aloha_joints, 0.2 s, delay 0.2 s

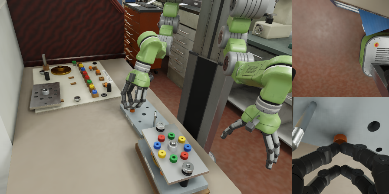R joints -35 -10 61 63 133 115 74, 516 59 55, 37 6 -93, -19 98 -1, 0, tips 18 -7 147, 18 7 146, -18 6 147, -18 -6 147. L joints 44 -24 81 58 115 154 161, 357 467 73, 0 0 -100, 0 -100 0, 126, tips 18 74 147, 18 -74 147, -18 -74 147, -18 74 147. Torso joints 738. Base. Camera 914 590 520, -57 -63 -53, -77 64 7
[0.772, -0.411, 1.411, 1.004, 2.008, 2.683, 2.807, 1.00, 0.018, 0.074, 0.147, 0.018, -0.074, 0.147, -0.018, -0.074, 0.147, -0.018, 0.074, 0.147, -0.609, -0.170, 1.056, 1.096, 2.322, 1.999, 1.292, 0.00, 0.018, -0.007, 0.147, 0.018, 0.007, 0.146, -0.018, 0.006, 0.147, -0.018, -0.006, 0.147, 0.738, 0.000, 0.000, 0.000]

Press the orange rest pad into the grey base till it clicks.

[0.769, -0.400, 1.407, 0.996, 2.007, 2.683, 2.810, 1.00, 0.018, 0.074, 0.147, 0.018, -0.074, 0.147, -0.018, -0.074, 0.147, -0.018, 0.074, 0.147, -0.607, -0.160, 1.014, 1.089, 2.349, 1.954, 1.319, 0.00, 0.018, 0.000, 0.144, 0.018, -0.002, 0.143, -0.018, -0.004, 0.143, -0.018, 0.004, 0.143, 0.737, 0.000, 0.000, 0.000]
